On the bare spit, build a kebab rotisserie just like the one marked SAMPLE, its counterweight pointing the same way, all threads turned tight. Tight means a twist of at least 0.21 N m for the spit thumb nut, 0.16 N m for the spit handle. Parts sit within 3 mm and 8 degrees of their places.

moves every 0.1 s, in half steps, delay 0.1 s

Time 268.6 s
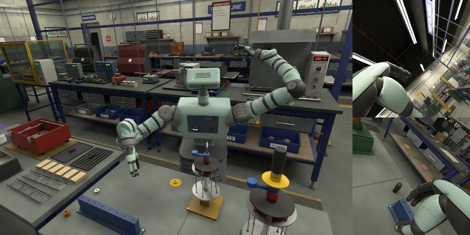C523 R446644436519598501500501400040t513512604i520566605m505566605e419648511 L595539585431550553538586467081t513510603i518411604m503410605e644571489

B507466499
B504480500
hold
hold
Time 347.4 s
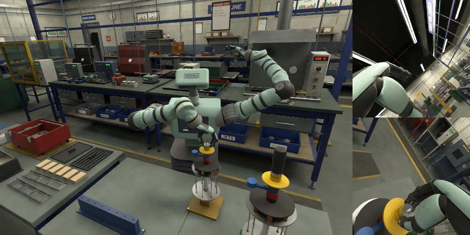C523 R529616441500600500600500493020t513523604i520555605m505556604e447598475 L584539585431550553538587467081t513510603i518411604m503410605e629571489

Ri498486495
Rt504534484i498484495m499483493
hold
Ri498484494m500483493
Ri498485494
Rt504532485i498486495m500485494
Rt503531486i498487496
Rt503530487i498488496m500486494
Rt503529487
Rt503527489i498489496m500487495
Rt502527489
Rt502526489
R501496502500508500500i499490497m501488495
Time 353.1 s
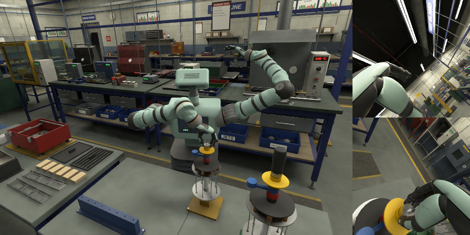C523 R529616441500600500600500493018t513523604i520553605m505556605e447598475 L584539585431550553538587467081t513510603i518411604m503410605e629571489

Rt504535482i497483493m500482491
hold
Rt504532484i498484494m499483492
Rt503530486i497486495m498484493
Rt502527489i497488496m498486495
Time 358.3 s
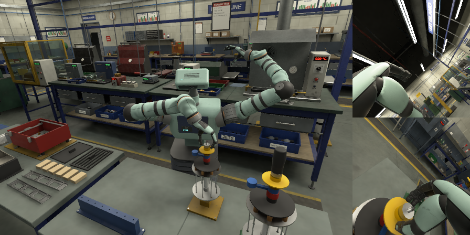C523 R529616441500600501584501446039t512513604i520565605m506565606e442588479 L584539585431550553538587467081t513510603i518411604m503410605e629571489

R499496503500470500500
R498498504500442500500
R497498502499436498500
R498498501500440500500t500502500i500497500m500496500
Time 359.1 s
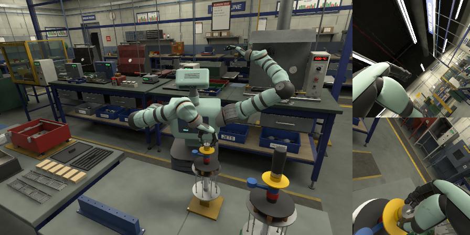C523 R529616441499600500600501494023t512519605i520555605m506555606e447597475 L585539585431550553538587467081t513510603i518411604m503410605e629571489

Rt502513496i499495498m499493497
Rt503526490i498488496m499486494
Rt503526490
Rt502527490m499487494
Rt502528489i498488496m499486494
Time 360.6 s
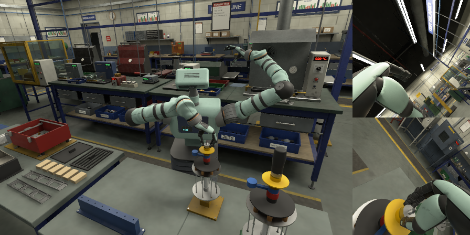C523 R529616442500600500594500466018t508523604i519552604m506555605e444594477 L584539585431550553538587467081t513510603i518411604m503410605e629571489

R496496498500538500500i499493498e494466513
R496496498498538501500t509523492m499486494
R496496498498538501500t510524492i499494498
R493496497500540500500
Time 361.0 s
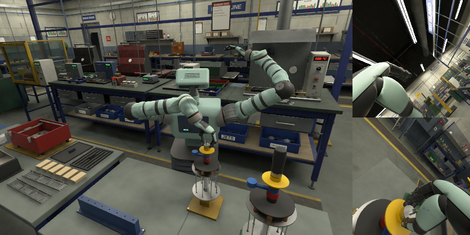C523 R530616442500600500581501442017t506523603i520550604m506556605e443587479 L585540585431550553538587467081t513510603i518411604m503410605e629571489

R493496497500540500500t512522492i499495498m498485493
R493496497500536500500t513521493i499496498
R492496495498524501500
Rt515520493i498497499
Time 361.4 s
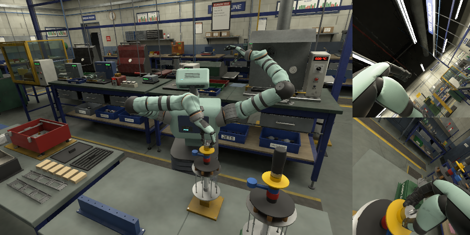C523 R530616442500600501564501424017t505523603i520549604m507558606e444581482 L585540585431550553538587467081t513510603i518411604m503410605e629571489

Rt516521493m497482492
R492496495500504500500t516522492
R493496497500498500500t516523492i498494498
R494496499500468500500
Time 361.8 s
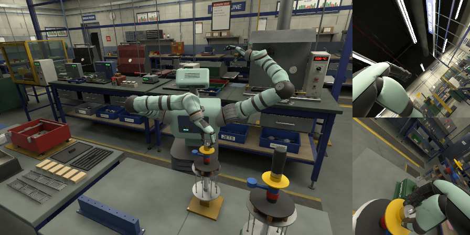C523 R530616442500600500564501423018t506523603i521551604m505557605e444580483 L585539585431550553538587467081t513510603i518411604m503410605e629571489

R494496499500442500500t512518495i498495498m500487495
R494496499500452500500t503506499i499498500m500496499
R497496502500476500500t496500499i500499499m500501500
R499498503500490500500t494499499i500500499m500502500
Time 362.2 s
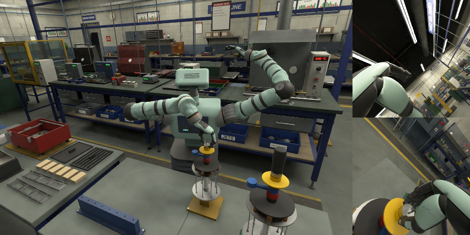C523 R529616441500600501585501447020t512522604i521553605m505557606e442587479 L584539584431550553538587467081t513510603i518411604m503410605e629571489

R498498501500494500500t496499499m500502499
Rt498498500i500502500m500503500
Rt500495500i500507501m500506500
Rt503493501i500512501m500506500
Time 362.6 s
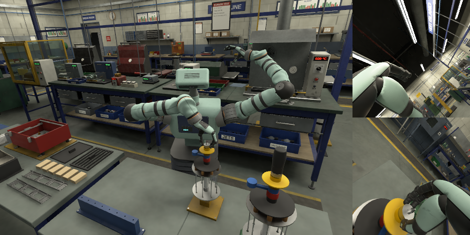C523 R529616441500600501587501450025t507520603i522554604m505560605e443589479 L584539585431550553538587467081t513510603i518411604m503410605e629571489

Rt504495501i498511501
Rt504497501i498505500
hold
R498492504t502500500i500499500
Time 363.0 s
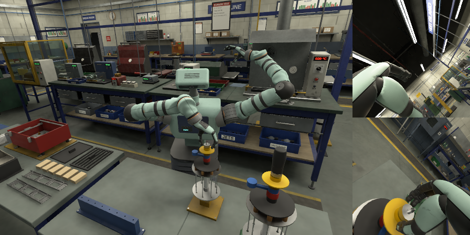C523 R529616441499600501587501450038t511514604i520565605m505565605e443589479 L585539585431550553538587467081t513510603i518411604m503410605e629571489

R498472504
R497448502
R491438496500504500500
R481446488500508500500t500498500i500503500m501502500
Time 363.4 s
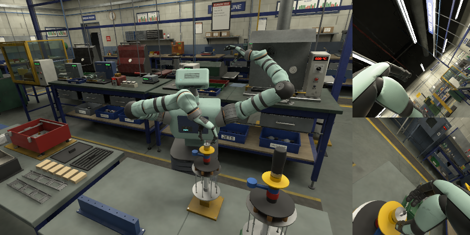C523 R529608441499600501587501450038t512514604i520564605m505565605e444586480 L584539585431550553538587467081t513510603i518411604m503410605e629571489

R462492472498518501500
R443542458497528499500t500498500i500502500
R433566449499532498500m500501500
R432570448500534500500
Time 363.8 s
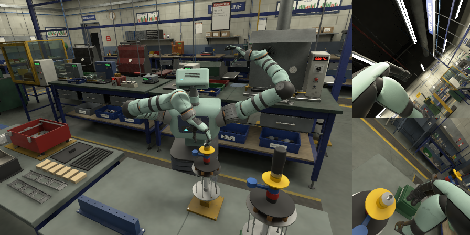C523 R520611433500600500577500437042t512512604i520567605m506567605e440585481 L585539585431550553538587467081t513510603i518411604m503410605e629571489

R434568451500534500500
R437566452498532501500
R436566450498532501500
R434566451498534501500
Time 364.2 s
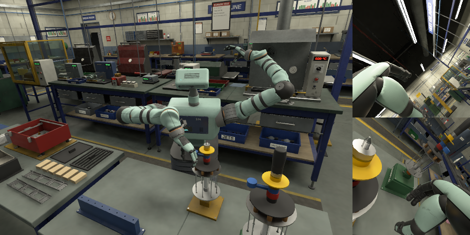C523 R505627421500600500559500419042t512512604i520567605m506567605e432592482 L585539585431550553538587467081t513510603i518411604m503410605e629571489

R434568451500534500500
R433568449500532500500
R433568449498532501500e493528497
R436566450498534501500
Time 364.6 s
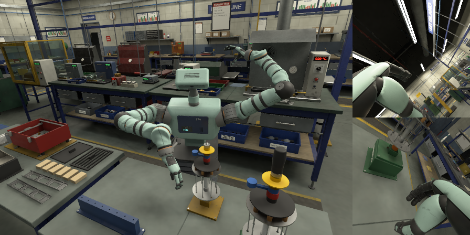C523 R491642410500600501537501407042t512512604i520567605m506567605e428600482 L584539585431550553538587467081t513510603i518411604m503410605e629571489

R436566450498534501500
R436568450498534501500
R436566450498532501500
R435568448498532501500
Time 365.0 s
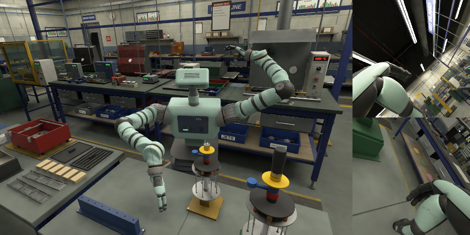C523 R477658398500600501512501401042t512512604i520567605m506567605e429607480 L584539585431550553538587467081t513510603i518411604m503410605e629571489

R435568448497534499500
R437564452497534499500
R450552461497526502500
R463538471497520502500
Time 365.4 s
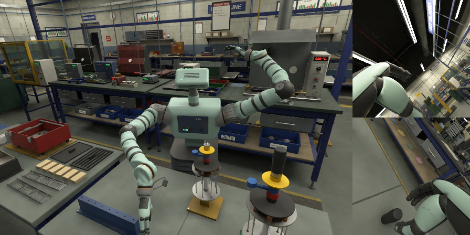C523 R463673387501600501488501401042t512512604i520567605m506567605e434616477 L584539585431550553538587467081t513510603i518411604m503410605e629571489

R479518485498512501500
R493504497
hold
hold
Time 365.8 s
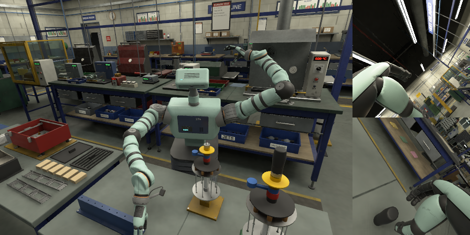C523 R459677383500600501481501402042t512512604i520567605m506567605e438621475 L585539585431550553538587467081t513510603i518411604m503410605e629571489

hold
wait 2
R499494503
hold
R499496503
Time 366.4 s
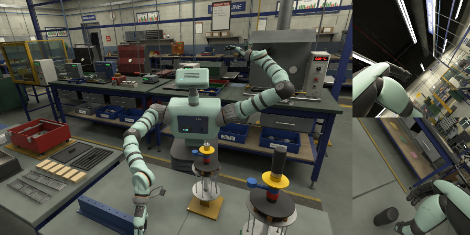C523 R460677383500600500481500402042t512512604i520567605m506567605e438621475 L584539585431550553538587467081t513510603i518411604m503410605e629571489

hold
hold
R504510502
R508524502
R508532502
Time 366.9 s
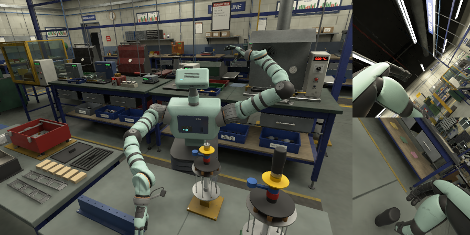C523 R460679383500600500481500402042t512512604i520567605m506567605e439621475 L584539585431550553538587467081t513510603i518411604m503410605e629571489

R507536503
R502536503
R501530502t500503500i500497500m500497500
R499524503t500505500i500495500m500495500
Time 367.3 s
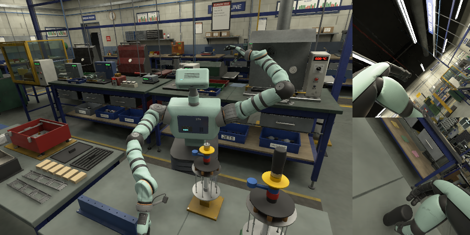C523 R462687383500600501481500402042t512512604i520567605m506567605e442626475 L585539585431550553538587467081t513510603i518411604m503410605e629571489

R500516504t500505500i500495500m500495500
R498506504t500504500i500495500m500495500
Rt500504500i500495500m500495500
Rt500504500i500495500m500495500
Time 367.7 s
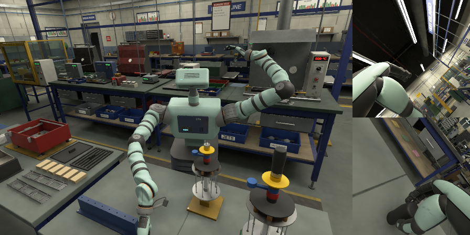C523 R462691383500600500481500402031t512517604i520561605m506561605e443629475 L585539585431550553538587467081t513510603i518411604m503410605e629571489

Rt500504500i500495500m500495500
Rt500499500i500495500m500500499
Rt500504499i500498499m500498499
Rt501512497i499496498m500495498
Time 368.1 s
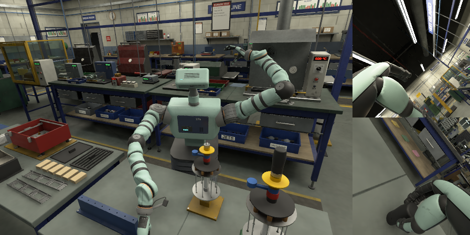C523 R462691383500600500481500402027t512517605i520556606m506558605e443629475 L585539585431550553538587467081t513510603i518411604m503410605e629571489

Rt502517496i499495498m499493498
Rt501513497i499495499m499494498
Ri499494499
hold
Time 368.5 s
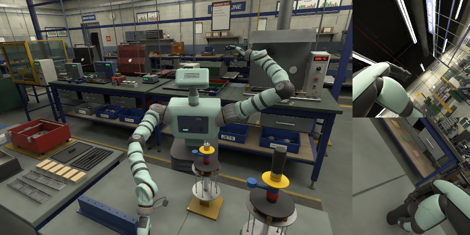C523 R462691383500600500481500402024t513520604i520557605m505558605e443629475 L585539585431550553538587467081t513510603i518411604m503410605e629571489

Rm500493498
R500492504t501513497
R500472504i499493498
R501448506499498498500t501514497e486468500
R516426518499490498500e471452502
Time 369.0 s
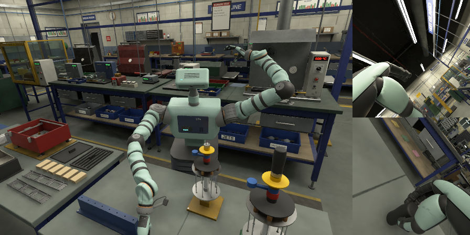C523 R462689383500600500481500402024t513520604i520556605m505558605e442627475 L585539585431550553538587467081t513510603i518411604m503410605e629571489

R532414532500484500500t501516496m500493497
R544412541500478500500t501517495i499492498m500492497
R550416547502474499500
R552418550502472499500
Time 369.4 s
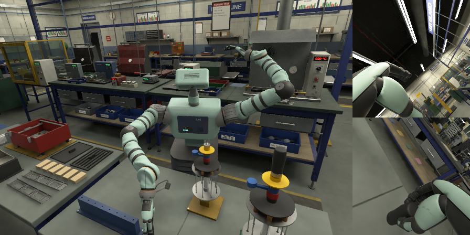C523 R468672388500600499492499400024t513520604i520556605m505557605e434616477 L584539585431550553538587467081t513510603i518411604m503410605e629571489

R554416549502470499500
R554416549502470499500
R554416549502472499500e495454510
R554418549502472499500
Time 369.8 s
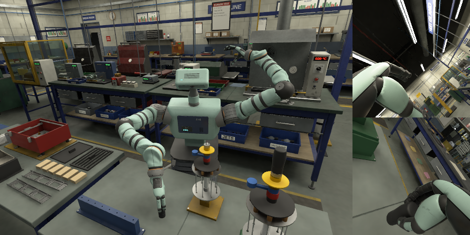C523 R480654399500600499513499401024t513520604i520556605m505557605e429607480 L584539585431550553538587467081t513510603i518411604m503410605e629571489

R555416551502472499500
R554416549502472499500
R554416549500470500500
R554416549500470500500
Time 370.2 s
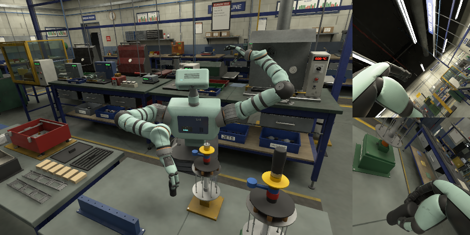C523 R492637409500600500533500406024t513520604i520556605m505558605e429597482 L585539585431550553538587467081t513510603i518411604m503410605e629571489

R554416549502472499500
R554418549502472499500
R554418549502472499500
R554416549502472499500
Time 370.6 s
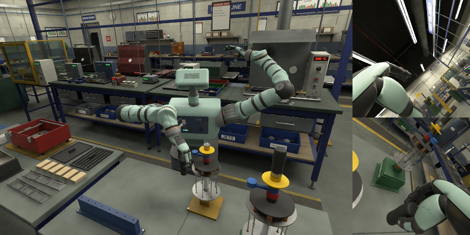C523 R504620419500600500553500415024t513520604i520556605m505558605e433589483 L584539585431550553538587467081t513510603i518411604m503410605e629571489

R554416549500472500500
R552418550499472498500
R552418550501472497500
R551418548502472499500
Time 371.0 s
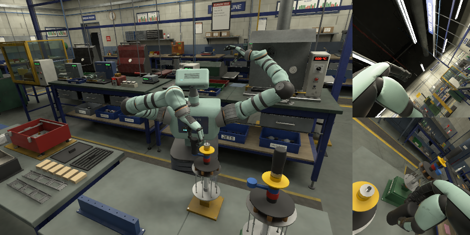C523 R516602430500600500570500428024t513520604i520556605m505558605e440582483 L585539585431550553538587467081t513510603i518411604m503410605e629571489

R550424547500472500500
R544452541500472500500
R532484532500474500500
R516520518499478498500
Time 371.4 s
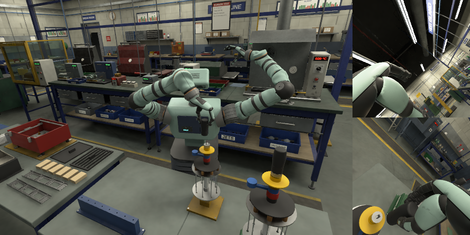C523 R527587439500600500584500445024t513520604i520556605m505558605e450575484 L585539585431550553538587467081t513510603i518411604m503410605e629571489

R501540506499484498500
R497530502502492499500
hold
hold
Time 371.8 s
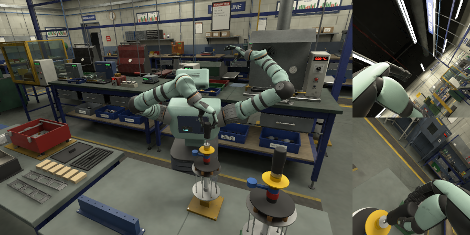C523 R529594441501600500590500456024t513520604i520556605m505558605e449580481 L584539584431550553538587467081t513510603i518411604m503410605e629571489

hold
hold
hold
R494498501
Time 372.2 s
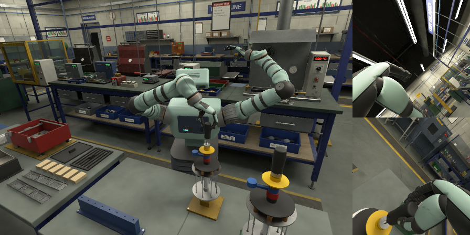C523 R529594441501600501590500456024t513520604i520556605m505558605e449580481 L585539585431550553538587467081t513510603i518411604m503410605e629571489

R494498501
hold
Rt500516496m500491497
hold
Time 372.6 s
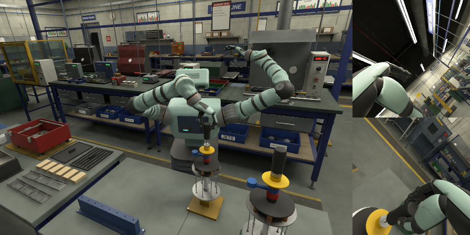C523 R529594441501600501590500456024t513520604i520556605m505558605e449580481 L584539585431550553538587467081t513510603i518411604m503410605e629571489

hold
R499514506498500501500e494500501
R499530506e489510497
R499528506498500501500
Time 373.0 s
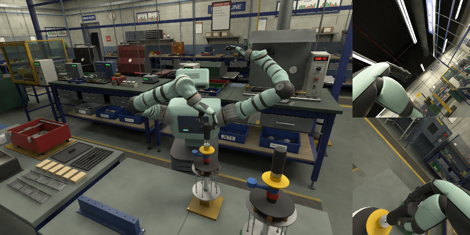C523 R529595441500600500590500456024t512520604i520556605m505557605e448580481 L585539585431550553538587467081t513510603i518411604m503410605e629571489

R499520506
R498512504
hold
hold
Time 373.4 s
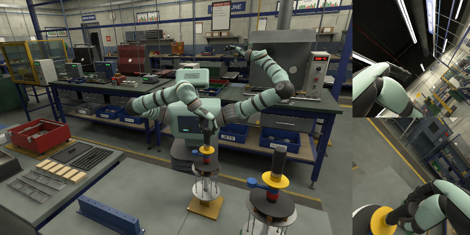C523 R529600442500600500590500456024t511520604i520556605m505558605e446583481 L585539585431550553538587467081t513510603i518411604m503410605e629571489

hold
R498500501500544500500
R499500503500588500500
R498500504500604500500
